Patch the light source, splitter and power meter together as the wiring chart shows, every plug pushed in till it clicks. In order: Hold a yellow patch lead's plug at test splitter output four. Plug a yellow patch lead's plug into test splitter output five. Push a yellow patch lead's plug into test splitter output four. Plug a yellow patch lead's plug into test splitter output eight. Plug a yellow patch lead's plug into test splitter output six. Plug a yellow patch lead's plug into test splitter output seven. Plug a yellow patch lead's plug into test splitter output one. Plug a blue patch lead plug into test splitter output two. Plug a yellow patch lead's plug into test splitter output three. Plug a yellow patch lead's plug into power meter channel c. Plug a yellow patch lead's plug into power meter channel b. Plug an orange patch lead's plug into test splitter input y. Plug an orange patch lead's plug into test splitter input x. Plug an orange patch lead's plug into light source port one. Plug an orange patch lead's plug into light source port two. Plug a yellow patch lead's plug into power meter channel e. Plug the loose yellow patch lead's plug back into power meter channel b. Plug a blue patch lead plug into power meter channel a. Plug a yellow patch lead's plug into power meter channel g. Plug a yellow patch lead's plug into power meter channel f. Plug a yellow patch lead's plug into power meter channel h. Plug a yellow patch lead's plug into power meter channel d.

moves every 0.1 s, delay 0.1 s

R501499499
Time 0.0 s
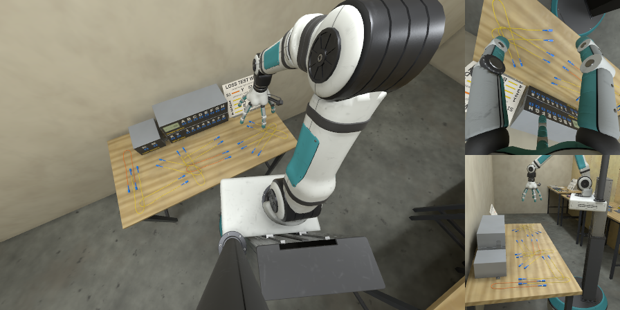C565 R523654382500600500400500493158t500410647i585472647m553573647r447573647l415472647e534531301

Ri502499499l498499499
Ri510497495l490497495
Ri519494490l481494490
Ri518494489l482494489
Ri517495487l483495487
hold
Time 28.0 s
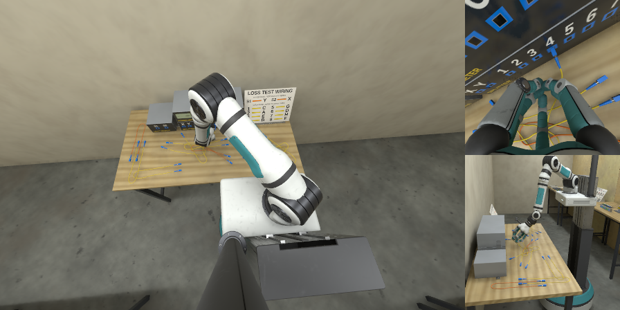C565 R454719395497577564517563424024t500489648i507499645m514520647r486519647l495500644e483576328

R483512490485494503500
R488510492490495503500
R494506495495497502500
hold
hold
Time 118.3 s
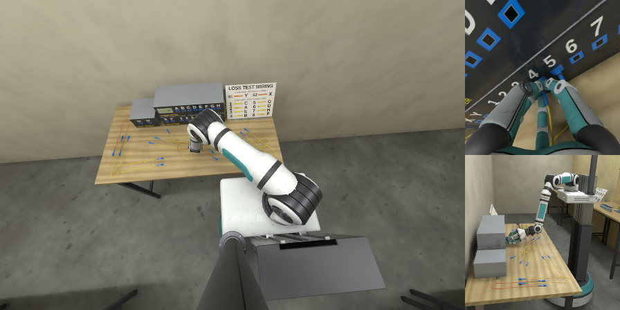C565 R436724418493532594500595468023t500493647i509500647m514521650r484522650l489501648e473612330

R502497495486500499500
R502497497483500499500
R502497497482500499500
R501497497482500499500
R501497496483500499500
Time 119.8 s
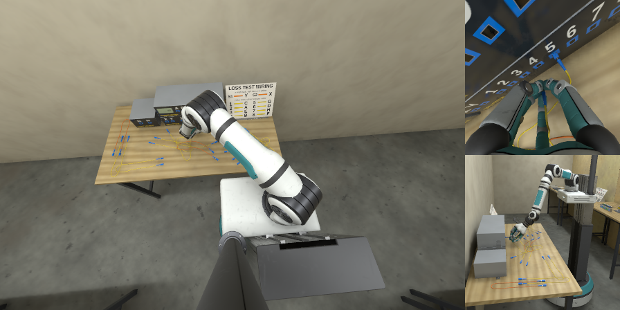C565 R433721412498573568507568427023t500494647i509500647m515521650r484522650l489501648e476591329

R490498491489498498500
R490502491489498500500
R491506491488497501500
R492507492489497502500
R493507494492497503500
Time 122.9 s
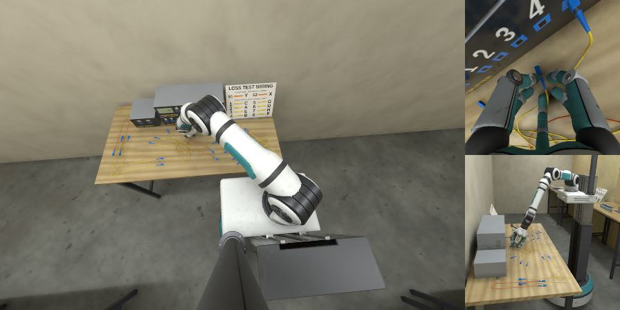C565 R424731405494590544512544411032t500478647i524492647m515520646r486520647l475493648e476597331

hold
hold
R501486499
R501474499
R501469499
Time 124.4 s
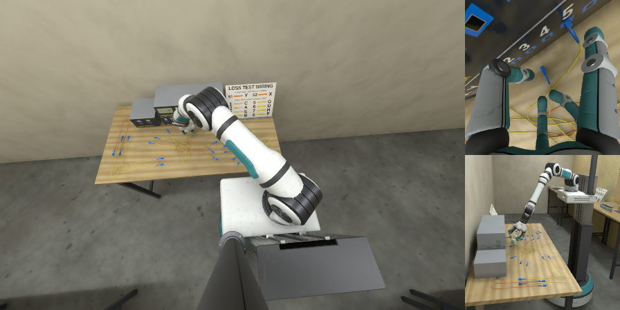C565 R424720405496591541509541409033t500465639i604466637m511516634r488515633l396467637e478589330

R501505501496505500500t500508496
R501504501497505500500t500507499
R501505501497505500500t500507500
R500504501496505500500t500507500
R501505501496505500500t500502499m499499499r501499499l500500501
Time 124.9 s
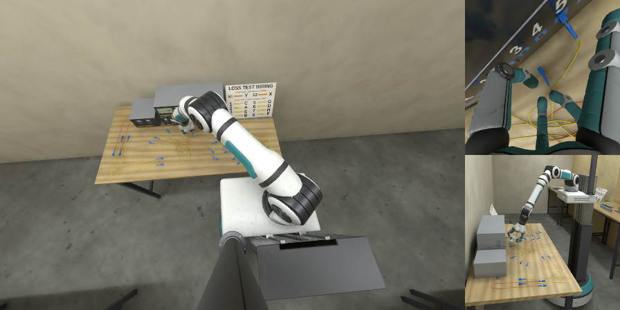C565 R424724406500594535500535406026t500477633i612464630m512516633r488516633l387464629e477594331

R501505501497505500500t500502498i498501502m498497498r502497498l504501504
R501502500498503500500t500501500i500500499m500500499r500501500l501500500
Rm501501500
Rr499502501l497499497
Rl498499498
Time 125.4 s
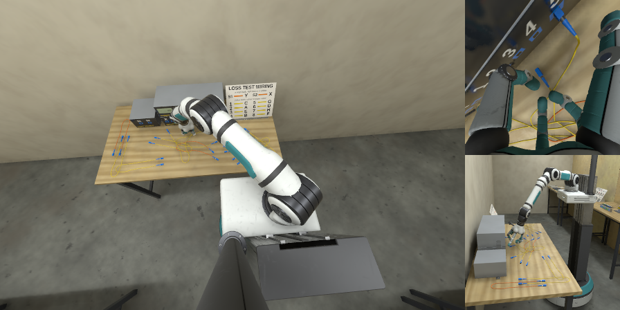C565 R424726407502595531495531405023t500480632i611464630m511515632r488516632l391465633e477599333

R501500500i500500501
R501508501l496499496
R501516502500499500500i500500501l496499496
R502520503
R502519504
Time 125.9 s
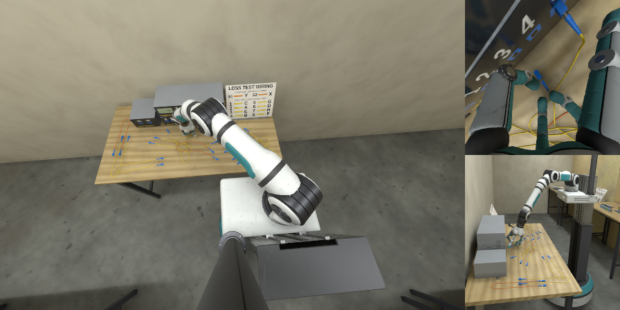C565 R424731408502595531496531405024t500480632i612464630m512516632r488516633l390464632e477602333

R502514502500499501500i501499499
R501509499
R501504499
R501502499501500500500i501500499
Rm500501501
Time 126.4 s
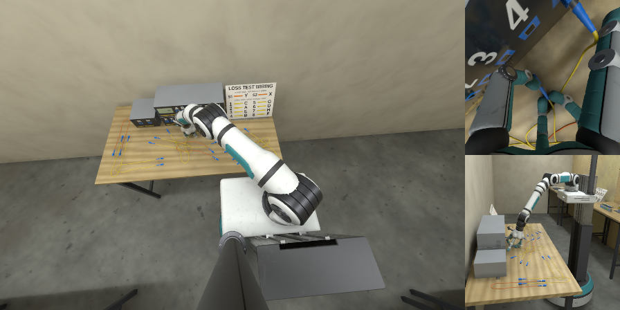C565 R424736409501595531496531405023t500480632i613463629m512515632r488516632l390464632e477609334

hold
Ri501500498
Rt500503500i501500499m498499501r501499501l497499497
Rt500505500m497497501r503497501
Rt500505500
Rt500501500m499500500r501500500
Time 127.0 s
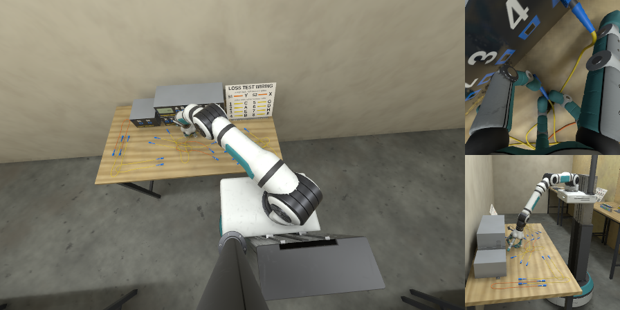C565 R424736409501595531496531405020t500482632i611464631m511514632r489514633l390464632e477609334

Rt500502499i501500499m498499499r501498499l498499498
Rt500504498i497501503m497497498r502497498l502501502
Rt500504498i494502505l505502504
Ri492502506l507502506
Rt500502499i493502505r502498499l506502505
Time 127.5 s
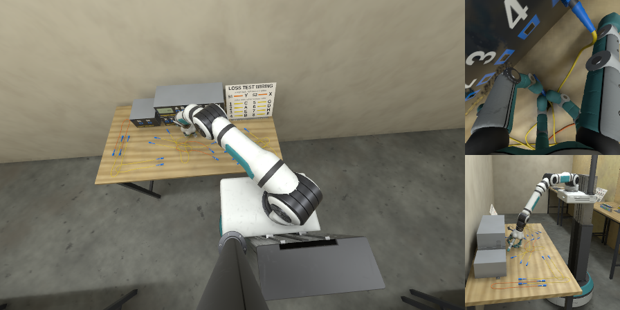C565 R424736409501595531496531405011t500487631i609465633m509511631r491511631l392465634e477610334

R501500499i494502505l506502505
Ri494502504l504501503
R501499499i494502504m498498499
R501495499t500503499
R501488498i495502503
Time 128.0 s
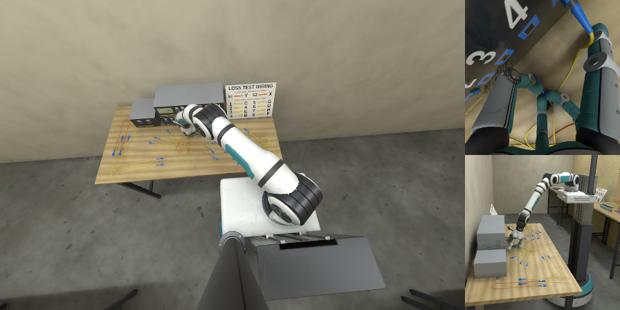C565 R424736409501595531496531405010t500487631i600468640m508510631r492510631l400467640e477609334

R501477496i495502503
R502469492t500502499
R502466487t500501499m498499499r502499499l498500499
R503473486i501499499m499499500r502499500l497499497
R502485492t500500499i505498497m499500500r501500500l495499496
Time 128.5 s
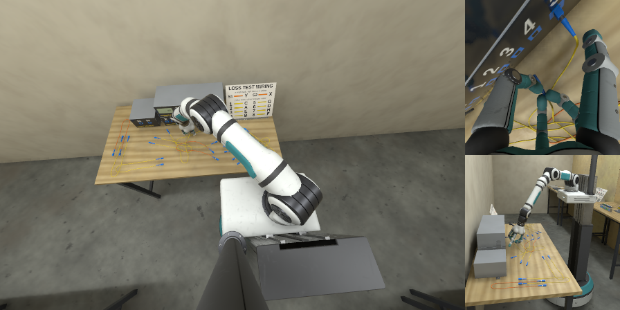C565 R424725405501595532496532405010t500488632i594470643m508510632r491510632l400467640e477596332

R501496497t500499500i507497495l494498495
Ri508497495l493498494
Ri507498495l492497494
Rt500499501i512496490m499501500r501501500l493497494
Ri490503506l500499500
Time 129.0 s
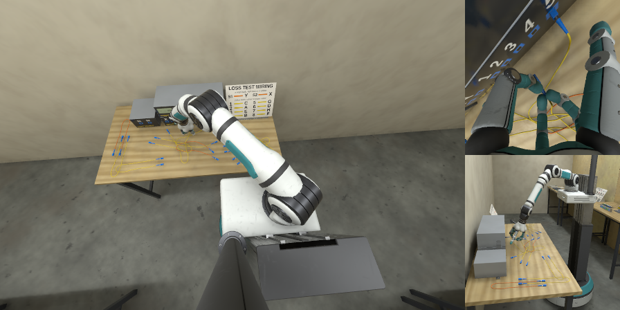C565 R424721404501595531496531405011t500487632i603466637m509510632r492510632l397467638e478592331

Rl503501502
Rm499500500r501500500l513505509
Ri486505507l513505509
Ri486505507l514505508
Ri486505506l514504507
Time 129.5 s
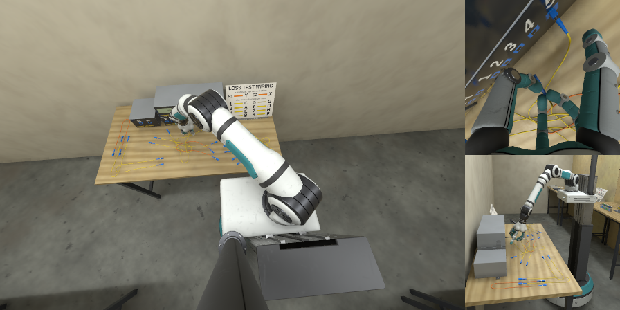C565 R424721404501595531496531405012t500486632i592470644m509511633r492511633l404469643e478592331

Ri485505505l514504507
Ri485505504l515505505
Ri485505503l515505505
Ri485505503l515505504
hold
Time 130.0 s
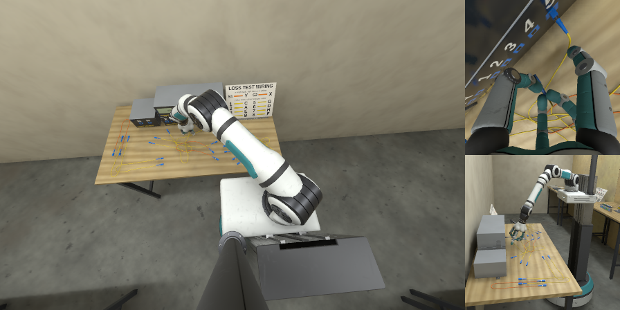C565 R424721404501595531496531405012t500486632i569478652m509511633r492511633l429477654e478592331

hold
Ri498500499l494498498
Ri485505500l506502501
Ri485505500l515505501
Ri485505499l515505501
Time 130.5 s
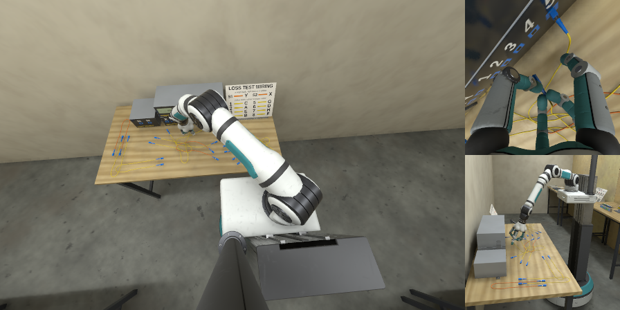C565 R424721404501595531496531405012t500487633i556482653m509511633r492511633l436479656e478592331

Ri485505498l516505500
Ri485505497l515505499
Ri487504497l515505499
Ri488504497l515505498
hold
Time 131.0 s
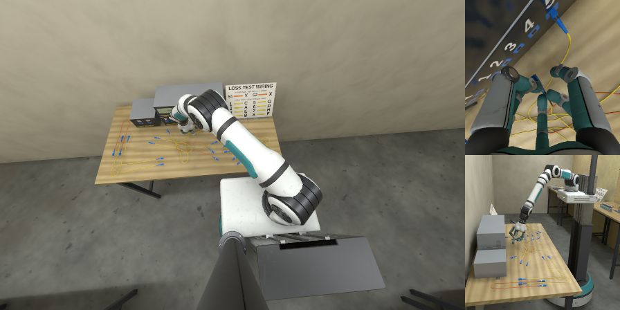C565 R424721404501595531496531405012t500486633i530490650m509511633r492511633l464488656e478592331

hold
Ri491503498l501501499
Ri491503498l504501498
Rl504501498
Rl505502498
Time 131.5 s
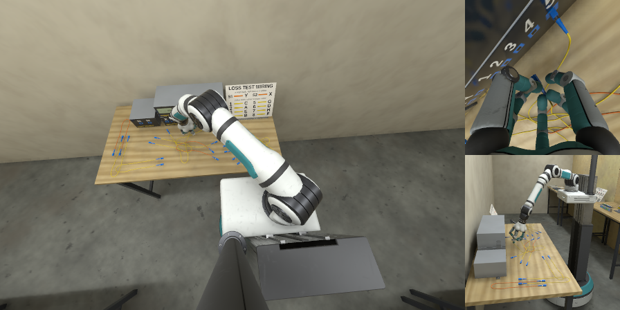C565 R424721404501595531496531405012t500486633i519494648m509511633r492511633l472491654e478592331

Rl505502498
Rl505502497
hold
hold
hold
Rt500497507i494502500l508502499
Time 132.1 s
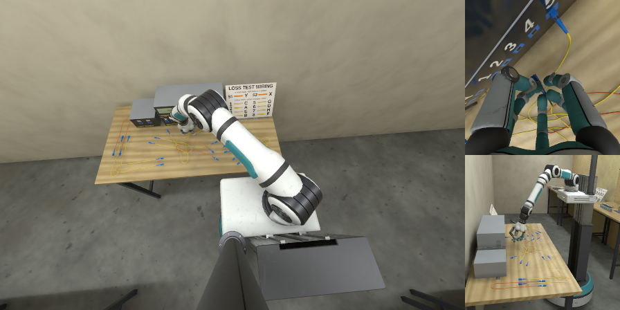C565 R424721404501595531496531405012t500486633i516495647m509511633r492511633l480494650e478592331

hold
Rt500496507i494502499l508503498
Rt500496506i495501499l507502497
Rt500496506
Rt500495506i495502499l505501498
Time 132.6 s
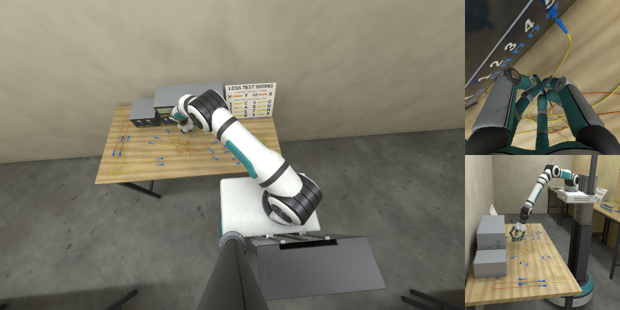C565 R424721404501595531496531405015t500481642i510497647m509511633r491511633l489497648e478592331

hold
hold
hold
Rt500498498i492502495m504505499r496505499l511503494
Rt500497497i491502495m507510506r493510506l511503493
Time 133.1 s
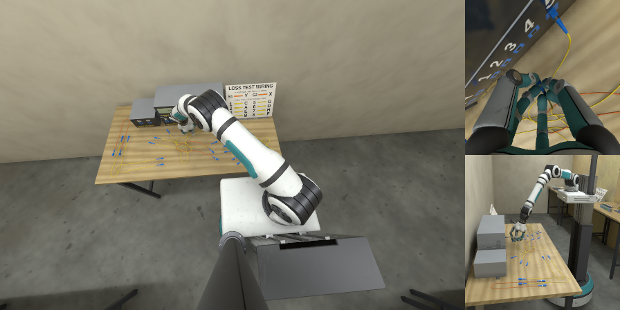C565 R424721404501595531496531405019t500477648i510498648m509511633r491511633l490497648e478592331

Ri492501495m507510506r493510506
Rt500499500l510501495
Rt500501502m502504504r498504504l509500495
Rm501502503r499502503
hold
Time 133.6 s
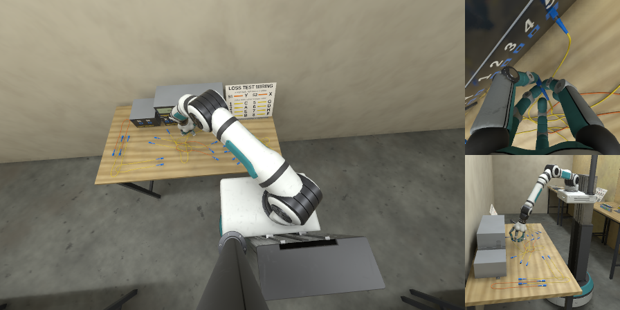C565 R424721404501595531496531405037t500474646i509499647m516522639r484522639l491498647e478592331

hold
hold
Rt500509500r500499500
hold
Rt500509499
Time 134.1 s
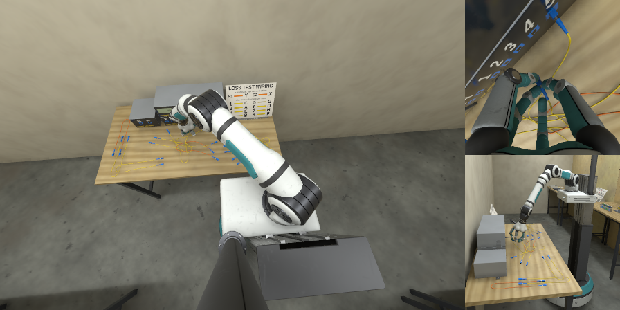C565 R424721404501595531496531405037t500477647i509499647m517523641r483523641l491498647e478592331

Rt500510498
Rt500511497
Rt500510496l509499495
hold
hold
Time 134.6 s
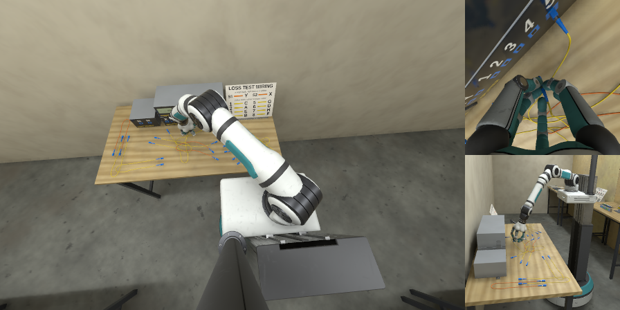C565 R424721404501595531496531405030t500487647i510501647m517523641r483522641l491500646e478592331

hold
R504499501503500498500
R506500503507500495500
R508502504511500493500
R508502504514499492500
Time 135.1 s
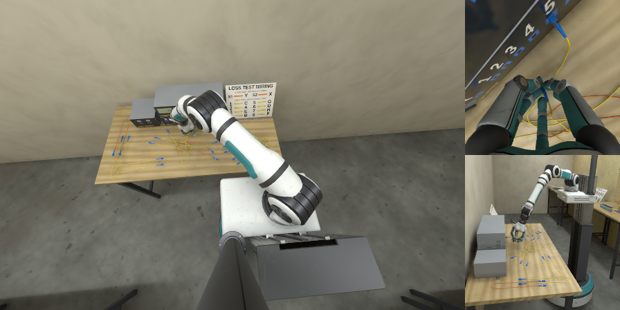C565 R426722405506592538498538407030t500488647i510501647m517523641r483522641l491500646e476594330

R508502504516498493500
R508501505516497494500
R509502505516497496500
R509502505516496497500
R509501505515495499500
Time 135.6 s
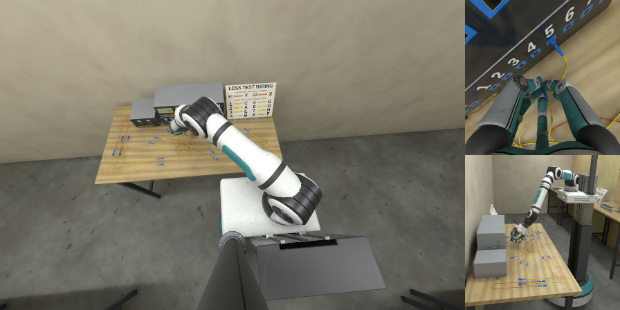C565 R430723409513579560506560420029t500488646i510501647m517523641r483522641l491500646e473596327

R509501505514494501500
R510502505513493503500
R510502505511493505500
R509501505508494505500
R507501505505496504500
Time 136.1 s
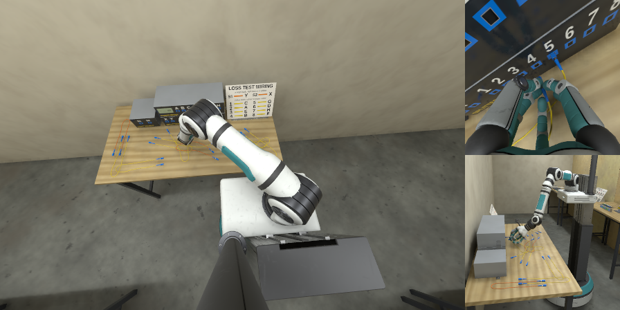C565 R434724412504562578512577438029t500488646i510501647m517523641r483522641l491500646e473598328

hold
R502499500501499501500
hold
hold
R501498506502501500500
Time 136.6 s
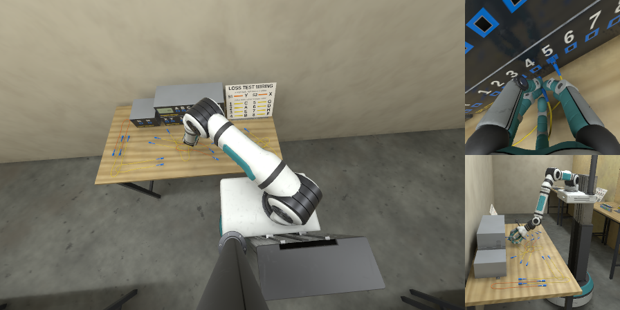C565 R436725414498559581512581442029t500488646i510501647m517523641r483522641l491500646e474599329

R501498512504501500500
R501499510
R501499505
R501498504
R501498503501500500500
